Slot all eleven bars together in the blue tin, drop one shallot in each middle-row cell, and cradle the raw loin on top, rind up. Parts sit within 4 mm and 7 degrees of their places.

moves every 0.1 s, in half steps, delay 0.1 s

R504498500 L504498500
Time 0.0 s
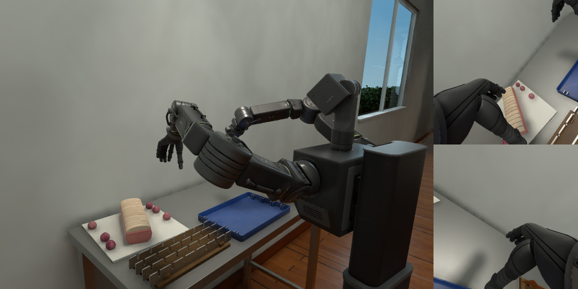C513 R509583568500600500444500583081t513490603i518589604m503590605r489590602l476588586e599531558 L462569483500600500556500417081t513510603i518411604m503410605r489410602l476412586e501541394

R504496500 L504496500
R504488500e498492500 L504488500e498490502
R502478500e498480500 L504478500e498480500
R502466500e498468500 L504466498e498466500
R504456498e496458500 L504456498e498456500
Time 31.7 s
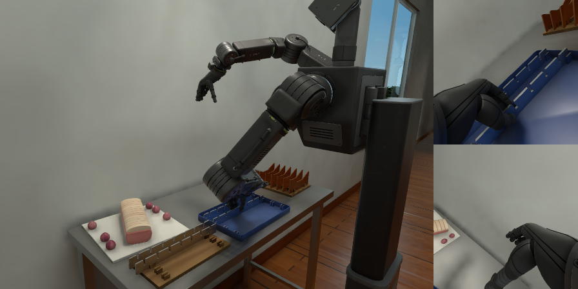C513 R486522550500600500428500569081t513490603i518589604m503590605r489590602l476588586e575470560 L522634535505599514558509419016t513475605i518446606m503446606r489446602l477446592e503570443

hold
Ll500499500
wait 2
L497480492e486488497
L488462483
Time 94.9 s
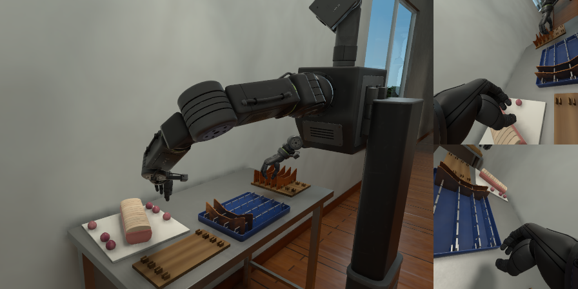C513 R565613582491600500401491504016t513525604i518554605m503554605r490554602l477556592e663551568 L458594473499597526503526403016t513475605i518446605m504446605r489446602l476445592e492516390

R588500611500548502500
R586502609500548502500
R586506609502548502500
R583514605502544500500
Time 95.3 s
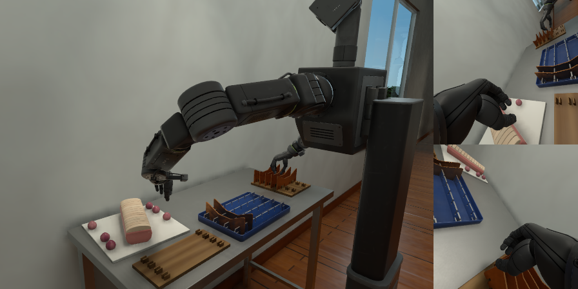C513 R579614601490599503406490532016t513525604i518554605m503554605r490554602l477556592e670544568 L458594473499597526503526403016t513475605i518446605m504446605r489446602l476445592e493516390

R579524598502540500500
R561534575500530500500
R540540549500522500500
R520532522
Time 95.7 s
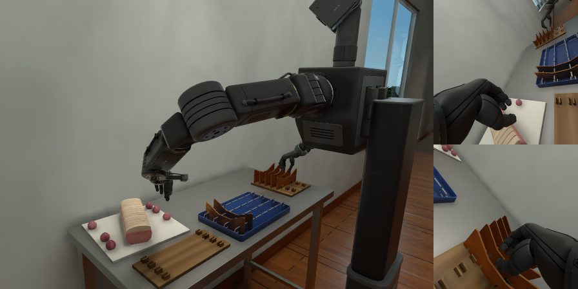C513 R591618616491599505415489552016t513525604i518554605m503554605r490554602l477556592e671543567 L458594473499597526503526403016t513475605i518446605m504446605r489446602l476445592e492516390

hold
hold
hold
hold
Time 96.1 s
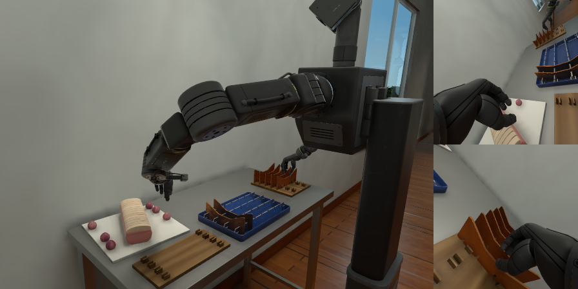C513 R593621618491599506417489554016t513525604i518554605m503554605r490554602l477556592e670545566 L458594473499597526503526403016t513475605i518446605m504446605r489446602l476445592e493516390

hold
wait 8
R500516498
R502532498500502500500
R502544498
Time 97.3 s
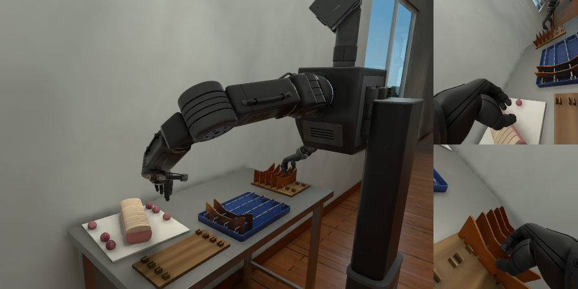C513 R593623618491599505417490555016t513525604i518554605m503554605r490554602l477556592e669547566 L458594473499597526503526403016t513475605i518446605m504446605r489446602l476445592e493516390

R502542498
R500530498
hold
hold
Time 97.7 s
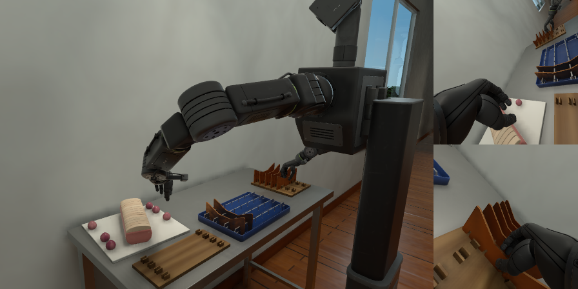C513 R592629618491599506417490555016t513525604i518554605m503554605r490554602l477556592e667551565 L458594473499597526503526403016t513475605i518446605m504446605r489446602l476445592e493516390

Rt500502500i500498500m500498500r500497500l500496500
Rt500504500i500496500m500496500r500495500l500494500
Rm500496500l500494500
Rt500504500i500496500m500495500r500495500l501494500
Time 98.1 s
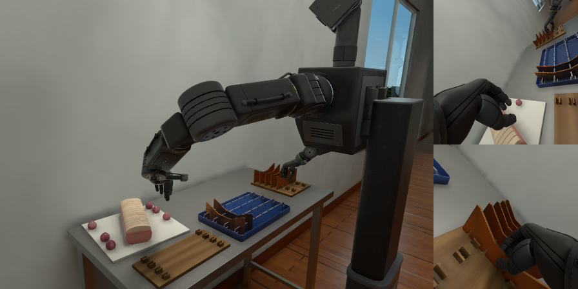C513 R592629618491599506417490555010t513528604i518551605m503551605r490550602l476550592e667551565 L458594473499597526503526403016t513475605i518446605m504446605r489446602l476445592e493516390

Rt500503500i500496500m500495500r500495500l501494500
Rt500503500i500496500m500495500r500495500l500495500
Rt500503500i500495500m500495500r500495500
Rt500504500i500495500m500495500r500496500
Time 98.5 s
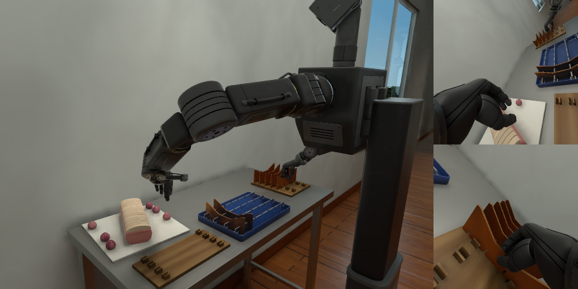C513 R592629618491599506417490555003t513531604i518547605m503545605r490545602l477545592e667551565 L458594473499597526503526403016t513475605i518446605m504446605r489446602l476445592e493516390

Rt499500500i500498500m501500500r500496500l500498500
Rt500505498i500498499m500500499
Rt501510497i500497498m500499499
Rt501511496i500496498m500498499
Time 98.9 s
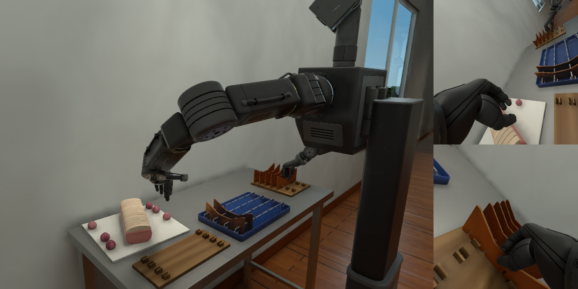C513 R592629618491599506417490555000t513532604i518546605m503544605r489542603l476543592e667551565 L458594473499597526503526403016t513475605i518446605m504446605r489446602l476445592e493516390

R502496498i499495498m500497499r500498499l500499500
R502478498i499494498r501497499
R502456500
R502428500
R502408500
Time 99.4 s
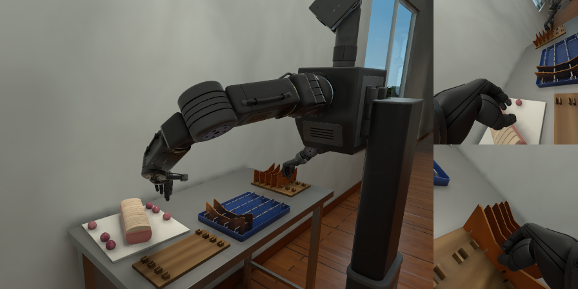C513 R593625618491599506417490555000t513532604i517546605m503544605r490541603l476542592e670547566 L458594473499597526503526403016t513475605i518446605m504446605r489446602l476445592e493516390

R502408498
R500422498
R500450498
hold
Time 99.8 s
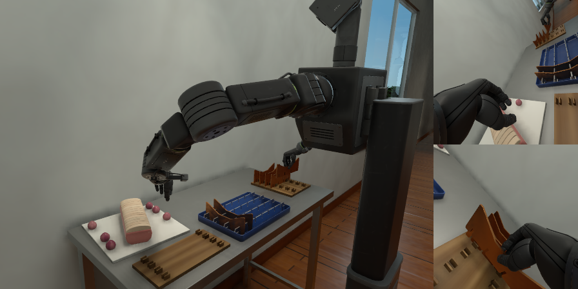C513 R593611618491599506417490555000t513532604i517546605m503543605r490540602l476542592e673537568 L458594473499597526503526403016t513475605i518446605m504446605r489446602l476445592e493516390

hold
hold
hold
R490488483500494500500
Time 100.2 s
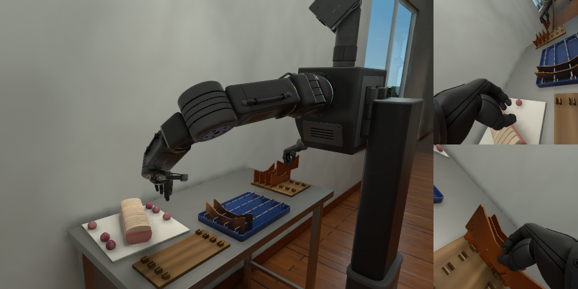C513 R593609618491599506417490555000t513532604i517546605m503543605r490540602l476542592e674537568 L458594473499597526503526403016t513475605i518446605m504446605r489446602l476445592e493516390

R477480464500488500500
R456478438500478500500
R443482419500468500500
R434488407500458500500
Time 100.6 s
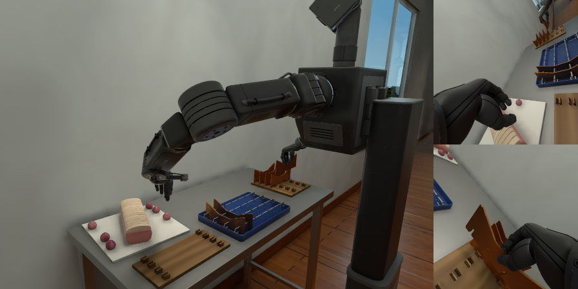C513 R586606610491599505412490546000t513532604i517546605m503543605r490540602l476542592e673536569 L458594473499597526503526403016t513475605i518446605m504446605r489446602l476445592e493516390

R429492404500452500500
R429494402500450500500
R429496402500450500500
R429498402500450500500
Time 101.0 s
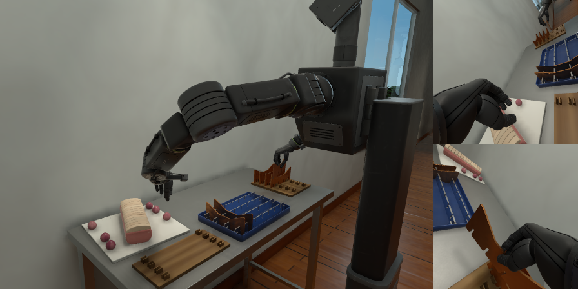C513 R574605594491600503402490519000t513532604i517546605m503543605r490540602l476542592e669541570 L458594473499597526503526403016t513475605i518446605m504446605r489446602l476445592e493516390

R429498402498450500500
R427498402498450500500
R427498402498450500500
R429498402500450500500
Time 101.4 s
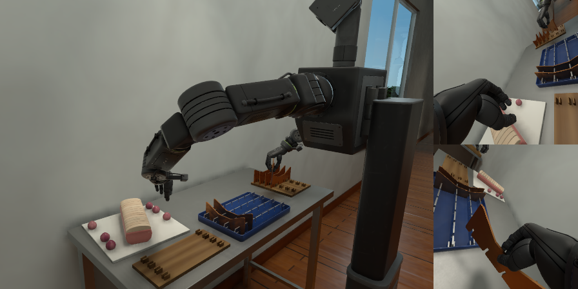C513 R562606577491600500401491490000t513532604i517546605m503543605r490540602l476542592e661550570 L458594473499597526503526403016t513475605i518446605m504446605r489446602l476445592e493516390

R429498402500450502500
R429496402500452502500
R429496404498452500500
R429496404498452500500
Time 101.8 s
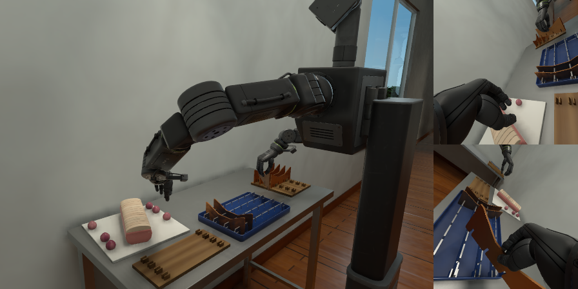C513 R549605560491600497408491462000t513532604i517546605m503543605r490540602l476542592e648559570 L458594473499597526503526403016t513475605i518446605m504446605r489446602l476445592e493516390

R429498404498450500500
R429500404500450500500t499509497r499499499
R431502404500450500500
R431508404500452500500
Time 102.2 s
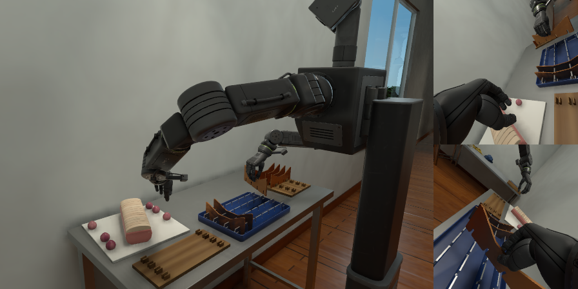C513 R537606544493600494423491437000t513532604i517546605m503543605r489540602l476542592e630566569 L458594473499597526503526403016t513475605i518446605m504446605r489446602l476445592e493516390

R434516405500452500500
R438534411500454500500
R445550422500458500500
R461560445500468500500
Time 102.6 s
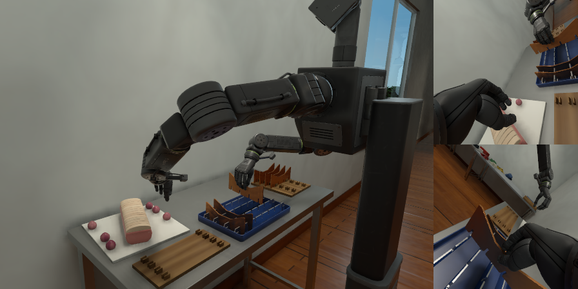C513 R525611528496600493443492418000t513532604i517546605m503543605r489540602l476542592e611569564 L458594473499597526503526403016t513475605i518446605m504446605r489446602l476445592e493516390

R479556468498478502500
R495540486
R502518496500496502500
hold
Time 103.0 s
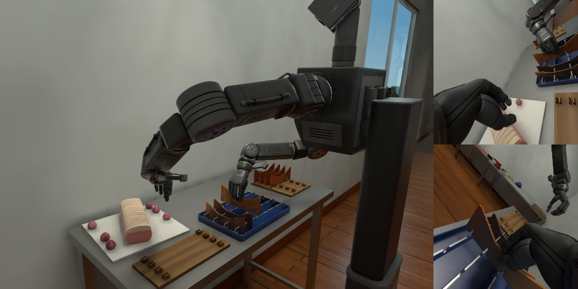C513 R522619524496600492452491413000t513532604i517546605m503543605r489540602l476542592e606571560 L458594473499597526503526403016t513475605i518446605m504446605r489446602l476445592e493516390

hold
hold
hold
hold
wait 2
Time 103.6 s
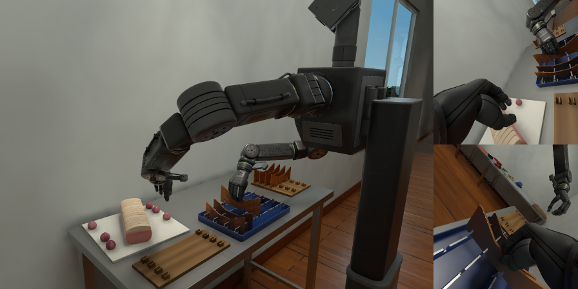C513 R522619524496600492452491413000t513532604i517546605m503543605r489540602l476542592e606571560 L458594473499597526503526403016t513475605i518446605m504446605r489446602l476445592e493516390

hold
R502504500
R502508500500502498500
R502514500
R504516502
R504522502
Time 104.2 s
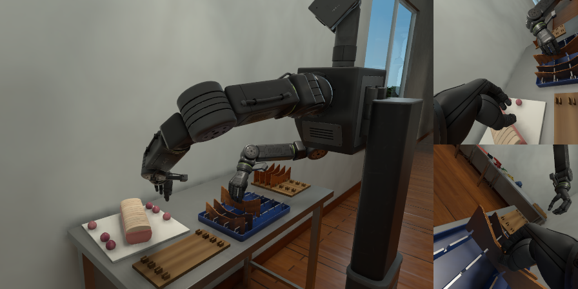C513 R522621524497600492451492413000t513532604i517546605m503543605r489540602l476542592e606571559 L458594473499597526503526403016t513475605i518446605m504446605r489446602l476445592e493516390

R504524502
R502518500
R502508500
R502500500500500500500
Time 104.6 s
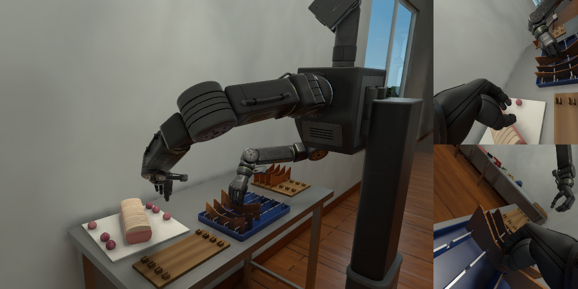C513 R522625524497600492451491413000t513532604i517546605m503543605r489540602l476542592e605572558 L458594473499597526503526403016t513475605i518446605m504446605r489446602l476445592e493516390

hold
hold
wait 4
R504510500
R504524500
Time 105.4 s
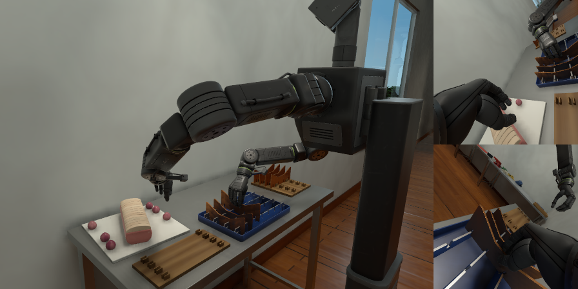C513 R522625524497600492451492413000t513532604i517546605m503543605r489540602l476542592e605572558 L458594473499597526503526403016t513475605i518446605m504446605r489446602l476445592e493516390

R504534500
R502534500500502500500
R502524500t498509497i500493497r501500500
Rt499507498i500495498
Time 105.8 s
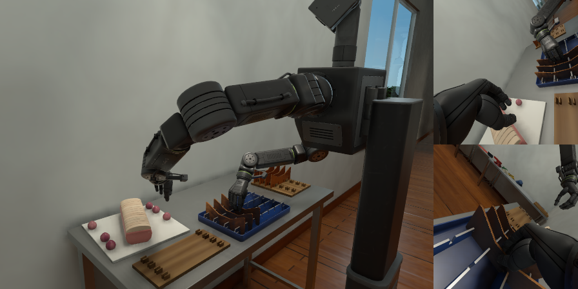C513 R522630524497600492450491414000t513532604i517546605m503543605r489540602l476542592e605573556 L458594473499597526503526403016t513475605i518446605m504446605r489446602l476445592e493516390

Rt500502499i500498499m500499499r500499500
Rt500499500i500501500m500501500r499500500l500501500
Rt500499500i500502500m500502500r499501500l500502500
Rt500498500i500502500m500503500r500503500l500503500
Rt500498500i500503500m500503500r500503500l500503500
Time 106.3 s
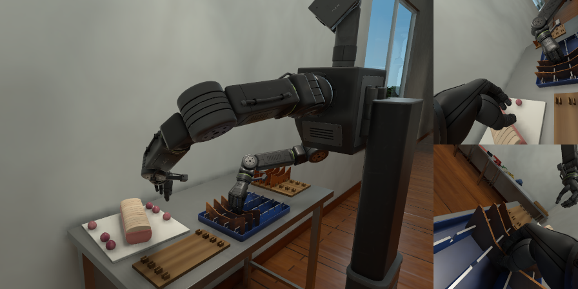C513 R522631524497600492450492414003t513531604i518548605m503545605r489541602l476543592e605573555 L458594473499597526503526403016t513475605i518446605m504446605r489446602l476445592e493516390

Rt500494500i500506500m500507500r500507500l500506500
Rt500495500m500507500r500512500l501508500
Rt500497500r500510500l500509500
Rt500499500r501507500l500507500
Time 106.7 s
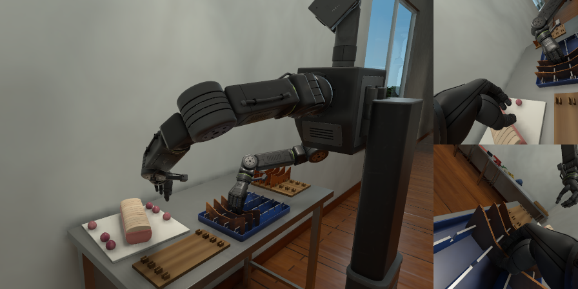C513 R522631524497600492450492414014t512526604i518553605m503552605r489550602l477550592e605573555 L458594473499597526503526403016t513475605i518446605m504446605r489446602l476445592e493516390

Rm500501501r501502500
hold
hold
R504476504500506500500
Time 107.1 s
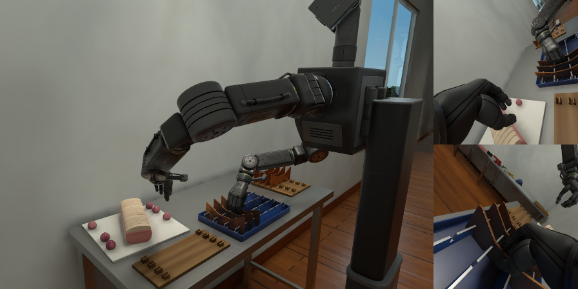C513 R522631524497600492450492414016t513525604i518554605m503553605r490554602l476555592e605573555 L458594473499597526503526403016t513475605i518446605m504446605r489446602l476445592e493516390

R509452509500514500500
R521428528500526500500
R536418549500536500500
R551426574498542502500
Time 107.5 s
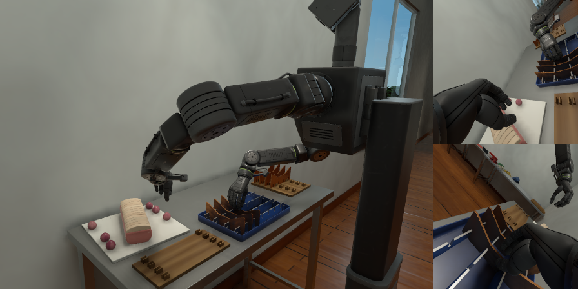C513 R524623527497600493442492419016t513525604i518554605m503553606r490554602l476555592e612572560 L458594473499597526503526403016t513475605i518446605m504446605r489446602l476445592e493516390

R562444589498546502500
R569466600500546502500
R571480606500546500500
R572490608500546500500
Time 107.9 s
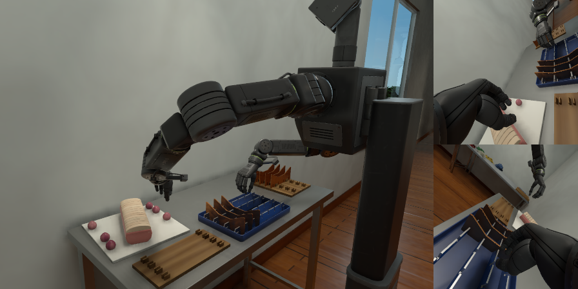C513 R533614542493600494423491437016t513525604i518554605m503553606r490554602l476555592e629568566 L458594473499597526503526403016t513475605i518446605m504446605r489446602l476445592e493516390

R572496608500546500500
R572500608500546500500
R572500608500548500500
R572500608500548500500
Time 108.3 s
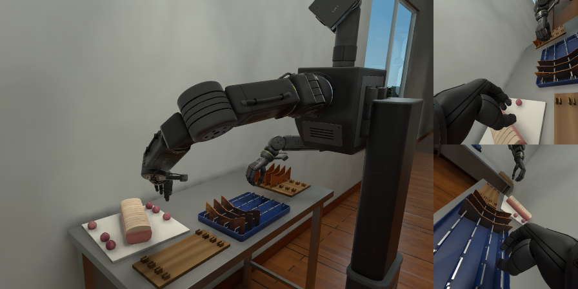C513 R545613561492600495408491461016t513525604i518554605m503553606r490554602l476555592e644562569 L458594473499597526503526403016t513475605i518446605m504446605r489446602l476445592e493516390

R572500608502548500500
R572500608502546500500
R573500606502546500500
R571500606502546502500
